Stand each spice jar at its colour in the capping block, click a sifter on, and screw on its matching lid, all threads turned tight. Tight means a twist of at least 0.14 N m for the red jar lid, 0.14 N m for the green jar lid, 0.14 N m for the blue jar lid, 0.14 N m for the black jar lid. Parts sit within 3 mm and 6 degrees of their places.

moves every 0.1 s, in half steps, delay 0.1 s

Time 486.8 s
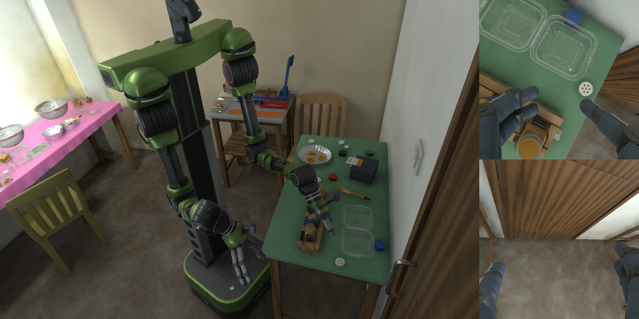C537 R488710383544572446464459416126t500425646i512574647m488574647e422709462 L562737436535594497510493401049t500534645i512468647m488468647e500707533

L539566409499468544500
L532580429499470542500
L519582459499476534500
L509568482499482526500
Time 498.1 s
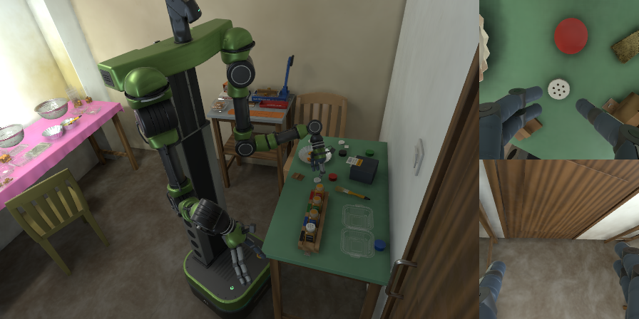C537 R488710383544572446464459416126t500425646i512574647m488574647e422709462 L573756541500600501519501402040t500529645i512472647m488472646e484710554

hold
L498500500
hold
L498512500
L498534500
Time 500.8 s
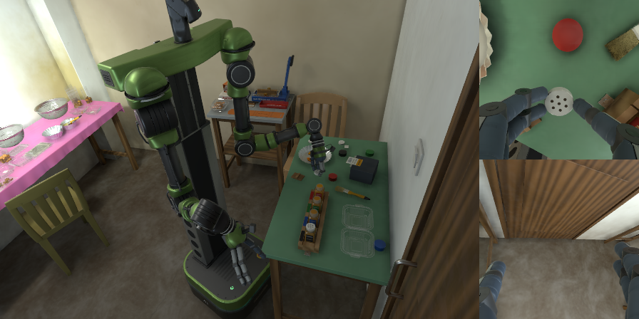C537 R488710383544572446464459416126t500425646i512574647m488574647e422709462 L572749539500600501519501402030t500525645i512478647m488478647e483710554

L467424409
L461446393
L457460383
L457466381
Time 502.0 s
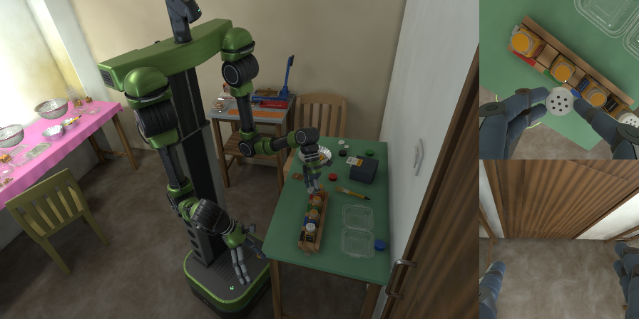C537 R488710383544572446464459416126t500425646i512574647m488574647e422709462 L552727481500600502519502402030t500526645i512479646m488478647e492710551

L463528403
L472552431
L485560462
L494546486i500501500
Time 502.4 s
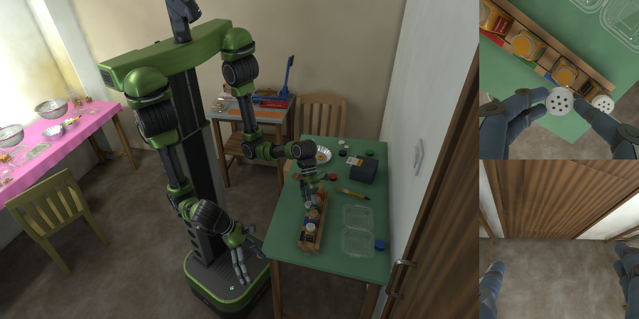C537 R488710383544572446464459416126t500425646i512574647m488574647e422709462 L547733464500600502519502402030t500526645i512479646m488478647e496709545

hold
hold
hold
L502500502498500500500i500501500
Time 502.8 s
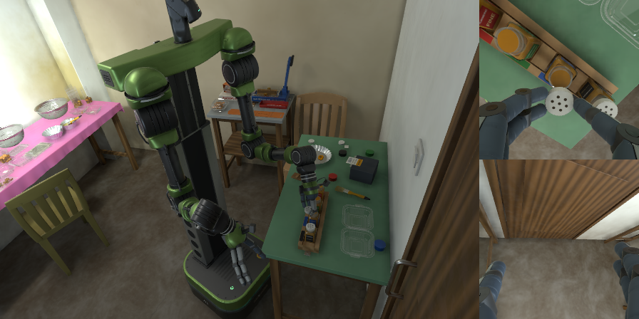C537 R488710383544572446464459416126t500425646i512574647m488574647e422709462 L546736464500600501519501402030t500526645i512478647m488478647e495709546

L514504506
L526508509496500502500
L530514509t500498500
L526518507496500502500
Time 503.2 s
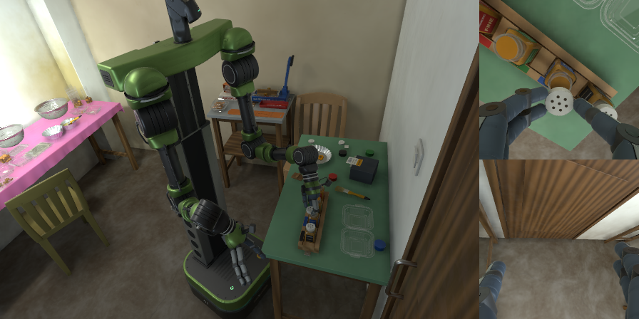C537 R488710383544572446464459416126t500425646i512574647m488574647e422709462 L549737464499600500519500402031t500526645i512478647m488478647e495709546

L516520506
L508518504
L502514502
L498506502
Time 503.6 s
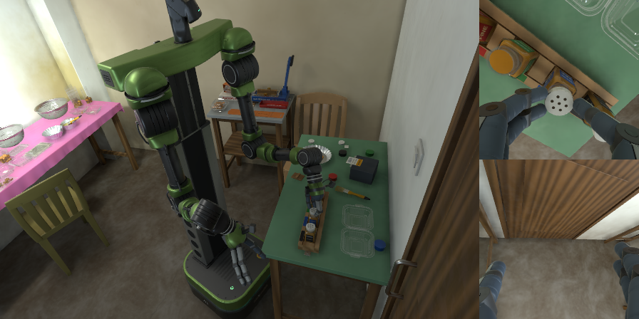C537 R488710383544572446464459416126t500425646i512574647m488574647e422709462 L552740465499600498519499402030t500525646i512478647m488478647e496709546

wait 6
L498502502
hold
hold
hold
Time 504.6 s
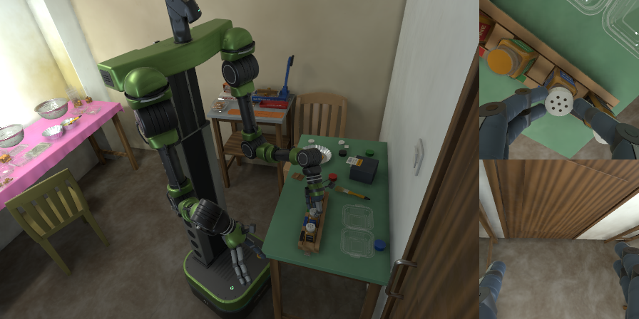C537 R488710383544572446464459416126t500425646i512574647m488574647e422709462 L552741465499600498519499402030t500525646i512478647m488478647e495709546

L500500502t500499500i500501500
Lt500499500i500501500m500500501
Lt500502500i500498500m500498500
Lt500503500i500497500m500497500
Lt500505500i500495500m500496500
Li500495500m500495500
Lt500501500
hold
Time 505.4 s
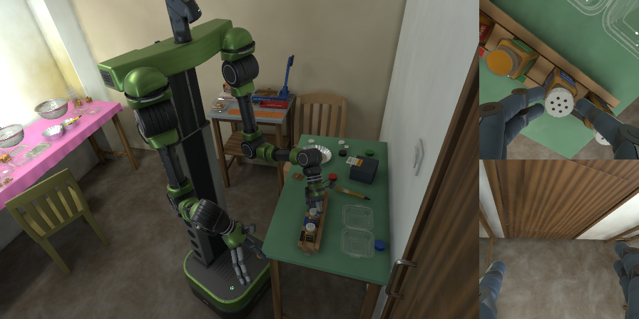C537 R488710383544572446464459416126t500425646i512574647m488574647e422709462 L552741465499600498519499402039t500530646i512474647m488474647e495709546

hold
hold
L500490498
L500478492
L501474478502500500500
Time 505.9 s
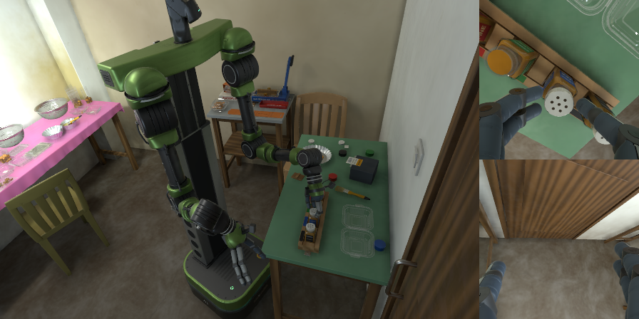C537 R488710383544572446464459416126t500425646i512574647m488574647e422709462 L552741465499600498519499402040t500529646i512472647m488472647e495709546

L505482460504500498500
L505500458
L503518470502500498500
L502530488
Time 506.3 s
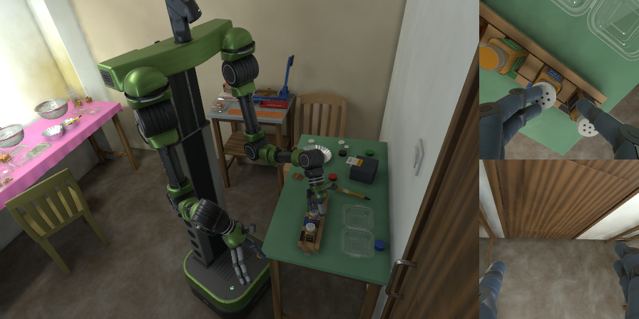C537 R488710383544572446464459416126t500425646i512574647m488574647e422709462 L553738459499600500519500402041t500529646i512472647m488472647e499708541

L500538500i500501500m500501500
L500542502m500503500
hold
L500540500i500503501m500504501
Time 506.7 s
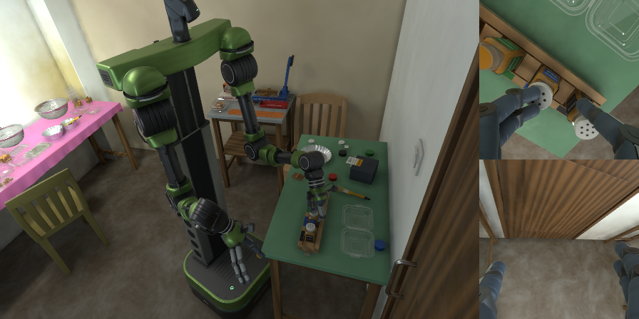C537 R487710384544571446464459416126t500425646i512574647m488574647e422709462 L553739458500600502519502402042t500529646i512470645m488470645e500708539

Li500504502m500504502
hold
Li500504503m500505503
L500524500
L500500500494498500500i500504503m500505503
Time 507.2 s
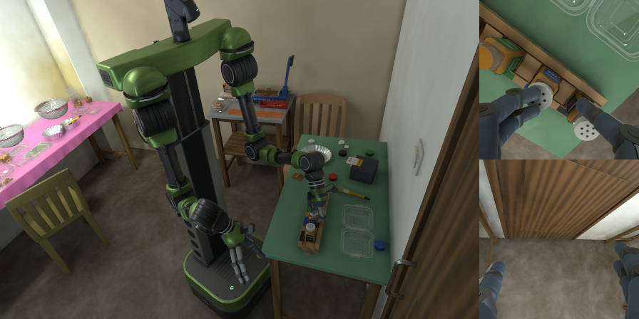C537 R488710384544572446464459416126t500425646i512574647m488574647e422709462 L553739458500600503519503402041t500529646i512471645m488471645e500708539

L500466506494496500500i500503503m500504503
L502424514494494500500
L505402542494494498500i500501500m500501500
L510418582496492498500i500499499m500498499
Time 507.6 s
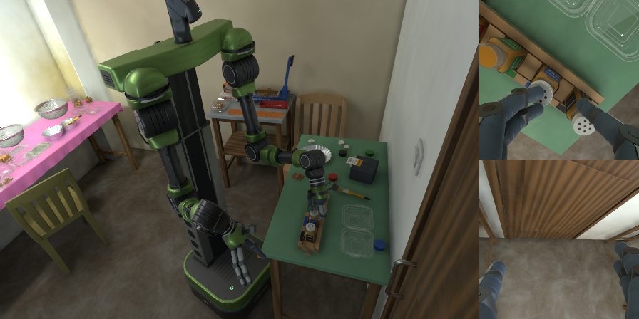C537 R489710383544572446464459416126t500425646i512574647m488574647e422710462 L554735458499600502521502402038t500529646i512474648m488474648e500708539

L515458616498492500500i500498499
L520494633500492500500i500498499
L524516637502492500500
L524528637502492500500
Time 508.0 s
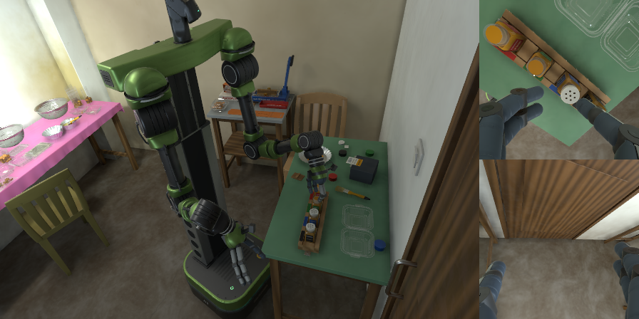C537 R488710383544572446464459416126t500425646i512574647m488574647e421709462 L556725475500600500526500403039t500529646i512473647m488473647e497709546

L522530635502492500500
L522530635500492500500
L520528635500492500500
L522528637502492500500
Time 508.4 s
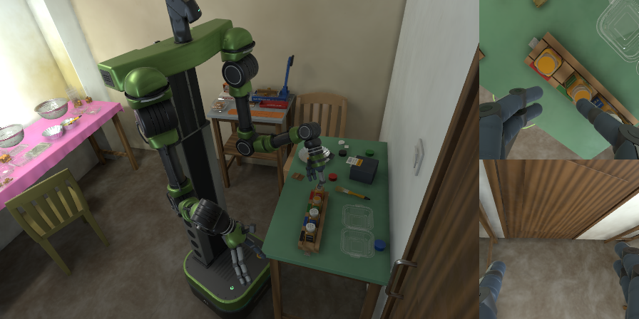C537 R488710383544572446464459416126t500425646i512574647m488574647e422709462 L561730501500600499531500405040t500529646i512472647m488473647e485710556

L522528637502492500500
L524528637502492500500
L522530637502492500500
L522530635502492500500
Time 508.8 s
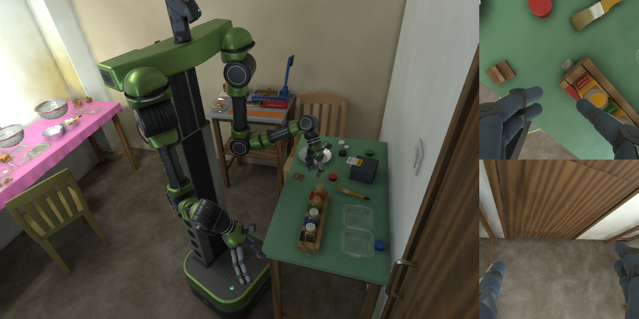C537 R488710383544572446464459416126t500425646i512574647m488574647e422709462 L564735522499600499535500406040t500529646i512472647m488473647e479709556

L522530637502490500500
L522528637502490500500
L524528637502492500500
L524528637502492500500
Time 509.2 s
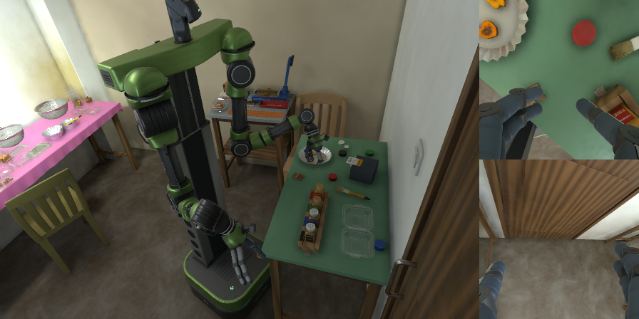C537 R488710383544572446464459416126t500425646i512574647m488574647e422709462 L568740545499600499540500408040t500529646i512472647m488473647e479709553

L524530637502492500500
L524530639502492500500
L524528639502492500500
L524528639502492500500
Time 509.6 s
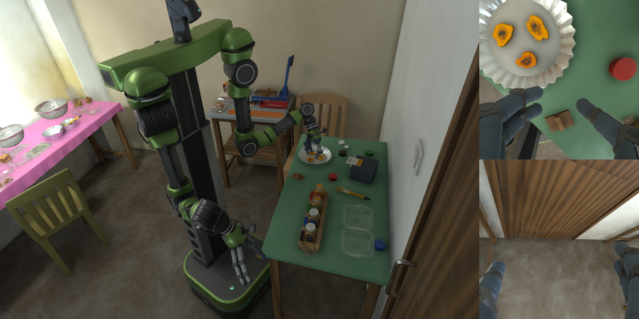C537 R488710383544572446464459416126t500425646i512574647m488574647e422709462 L571745569500600499544499410040t500529646i512472647m488473647e486710553

L524528637502492500500
L524528637502492500500
L524526637502492500500
L522526637502492500500
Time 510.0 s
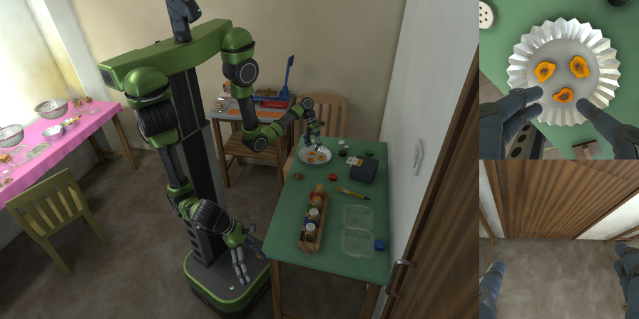C537 R488710383544572446464459416126t500425646i512574647m488574647e422709462 L576751595500600499549499413040t500529646i512472647m488473647e500709563

L522526635502492500500
L522526631502492500500
L519522617502492500500
L515518594
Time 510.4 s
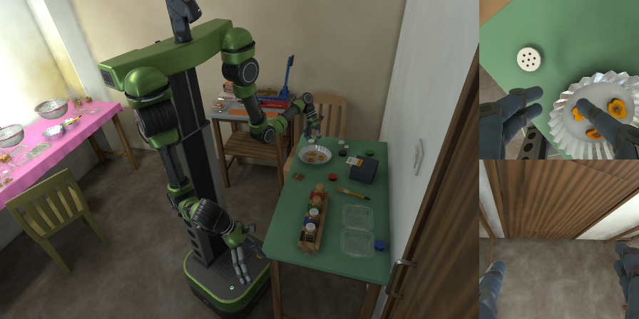C537 R488710383544572446464459416126t500425646i512574647m488574647e422709462 L580755616499600499553500415040t500529646i512472647m488473647e508706573

L508512562502496500500
L503504532
L498500512
hold
